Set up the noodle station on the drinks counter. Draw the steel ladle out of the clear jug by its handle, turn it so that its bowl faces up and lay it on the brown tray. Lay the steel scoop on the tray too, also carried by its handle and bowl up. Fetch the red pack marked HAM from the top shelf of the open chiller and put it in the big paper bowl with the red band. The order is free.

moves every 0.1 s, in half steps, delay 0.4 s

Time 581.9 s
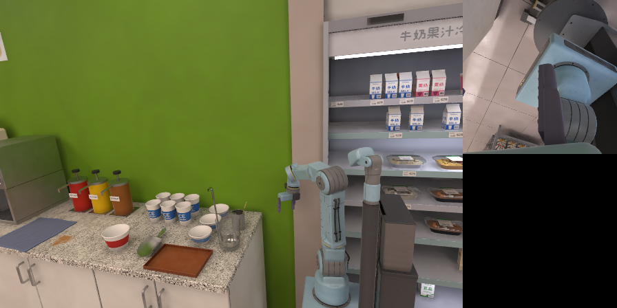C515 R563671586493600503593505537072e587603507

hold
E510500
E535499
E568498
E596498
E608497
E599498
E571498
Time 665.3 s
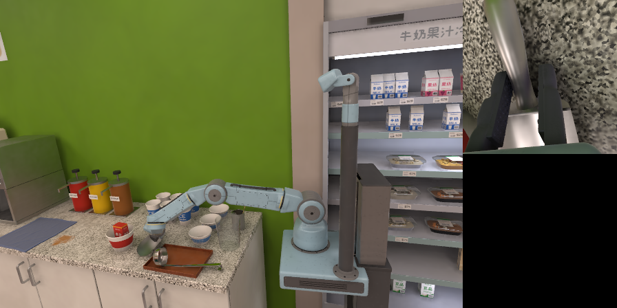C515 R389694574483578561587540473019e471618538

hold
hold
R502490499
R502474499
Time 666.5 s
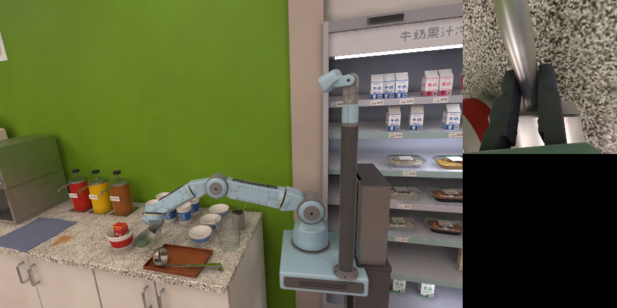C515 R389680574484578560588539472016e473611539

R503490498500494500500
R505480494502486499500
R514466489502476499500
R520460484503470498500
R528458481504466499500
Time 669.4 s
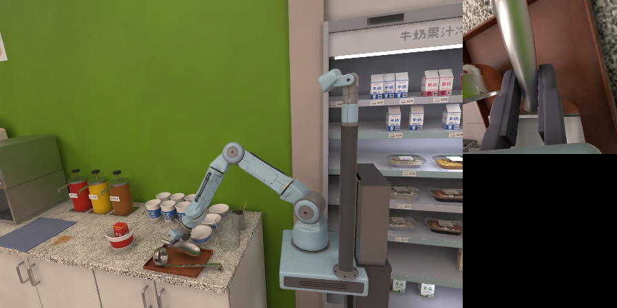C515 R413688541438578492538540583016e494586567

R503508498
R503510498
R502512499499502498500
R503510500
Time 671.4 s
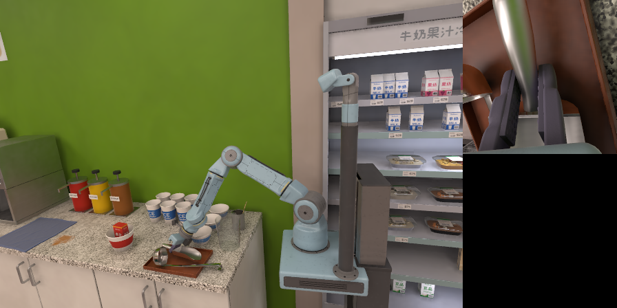C515 R414692540438578492539540583025e492589568

R501498502
R502496503
R506488508
R509478511
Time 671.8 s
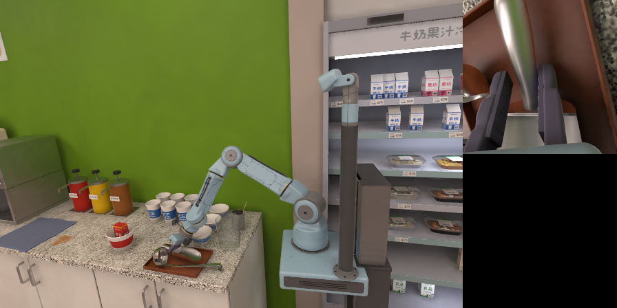C515 R414692540438578492539540583025e492589568

R513464513501500502525
R513448513502500503500
R513432510507498502500
R512420506512498506500
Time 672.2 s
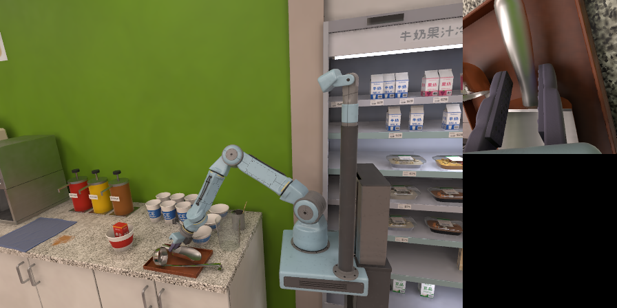C515 R415689542438578492540540583025e494586569

R512414499516496508500
R510412500518496506500
R509424498515498506500
R506444498512500506500
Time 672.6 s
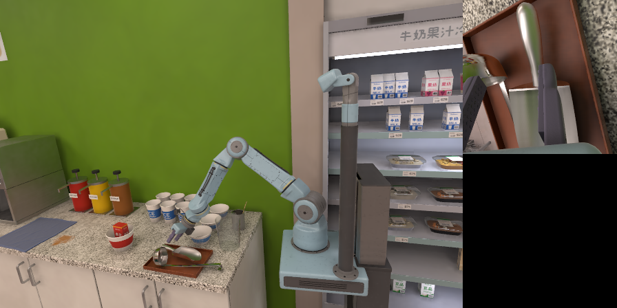C515 R417675544436576495537537585050e501574565

R504468502
R501486502503500500500
R500498500
hold
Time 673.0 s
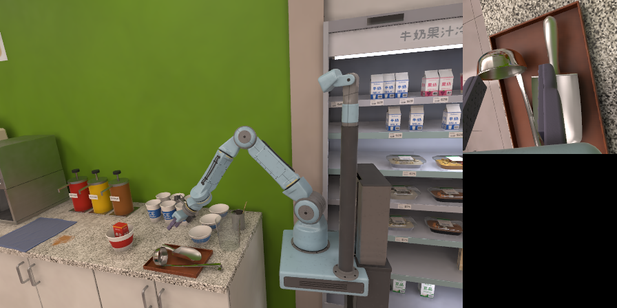C515 R420659544432573502534529589050e509562555

hold
hold
hold
hold
hold
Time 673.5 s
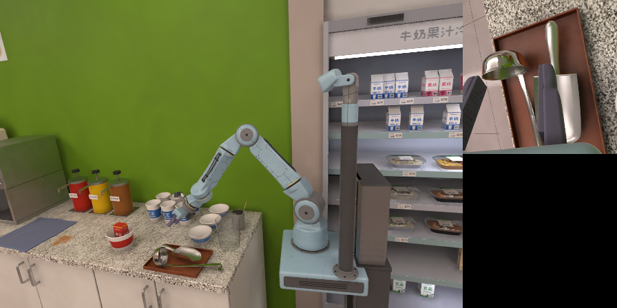C515 R420658544432573503534528590050e510561553

hold
hold
hold
hold
hold
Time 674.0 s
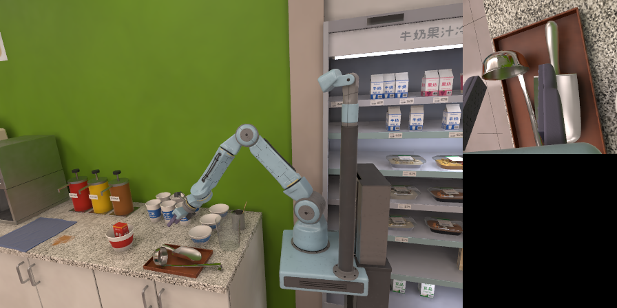C515 R420658544432573503534528590050e510561553

hold
hold
hold
hold
hold
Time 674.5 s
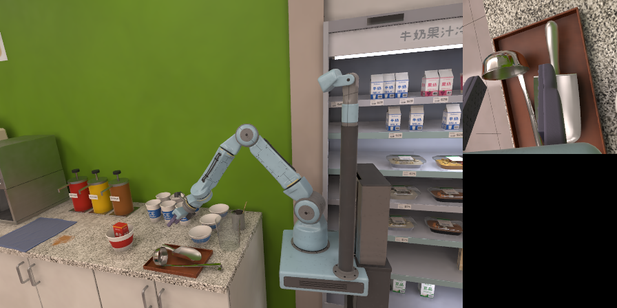C515 R420658544432573503534528590050e510561553

hold
hold
hold
hold
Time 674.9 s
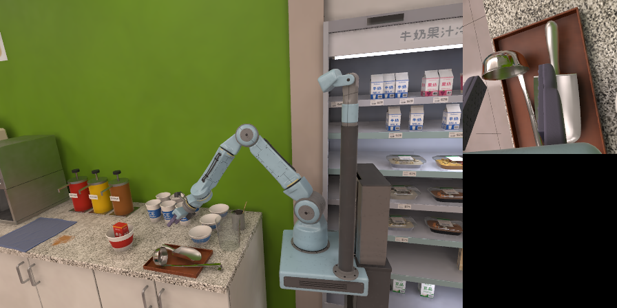C515 R420658544432573503534528590050e510561553

done
